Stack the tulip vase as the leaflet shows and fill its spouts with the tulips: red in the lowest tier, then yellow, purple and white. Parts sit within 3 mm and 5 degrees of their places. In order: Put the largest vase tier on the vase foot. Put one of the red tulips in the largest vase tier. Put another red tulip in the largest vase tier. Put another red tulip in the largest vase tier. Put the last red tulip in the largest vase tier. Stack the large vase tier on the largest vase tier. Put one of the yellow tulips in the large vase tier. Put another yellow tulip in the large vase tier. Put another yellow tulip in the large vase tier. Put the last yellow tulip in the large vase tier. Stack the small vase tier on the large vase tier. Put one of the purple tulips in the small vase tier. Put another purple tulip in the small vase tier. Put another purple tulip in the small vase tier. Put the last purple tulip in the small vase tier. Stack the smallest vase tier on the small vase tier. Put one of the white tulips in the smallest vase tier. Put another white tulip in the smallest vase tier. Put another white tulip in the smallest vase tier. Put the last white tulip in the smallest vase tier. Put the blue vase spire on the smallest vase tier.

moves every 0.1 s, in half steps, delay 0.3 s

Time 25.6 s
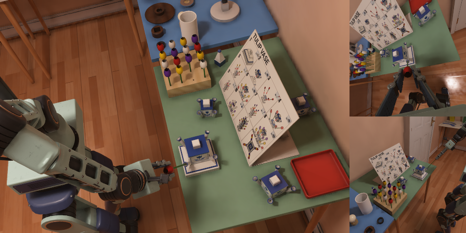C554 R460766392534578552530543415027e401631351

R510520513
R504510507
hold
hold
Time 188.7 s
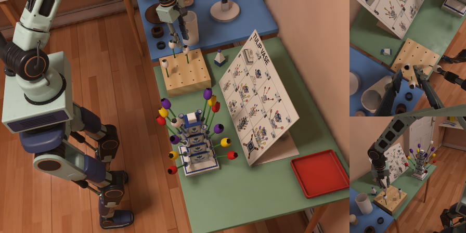C554 R472765538517598492446503416038e402639512

R510560496
R507540496
R503516500
hold
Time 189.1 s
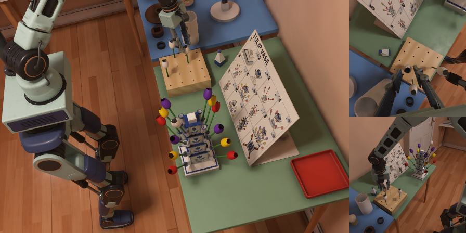C554 R474777538517598491446502416038e406646515

hold
R499500499500500500484
hold
R500500500
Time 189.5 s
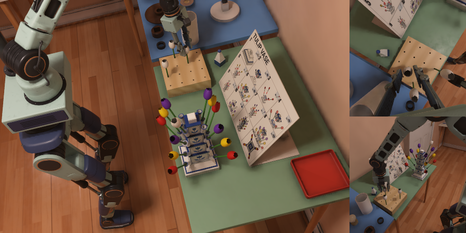C554 R474777538517598492446502416038e406647515

hold
R500498500
R500484500
R500468500
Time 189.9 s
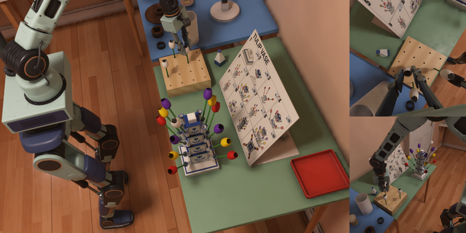C554 R474777538517598492446502416027e406647515

R500446500
R501432499
R503432486499498501500
R505440470500498503500
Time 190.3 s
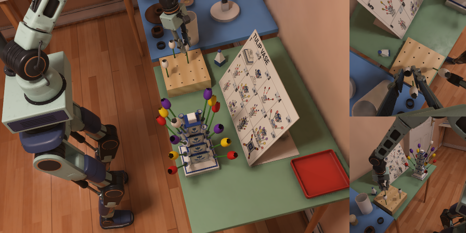C554 R474769538517598492446502416027e404643514

R509438446503498503500
R511434428503496503500
R514432417501494504500
R516436413501494504500
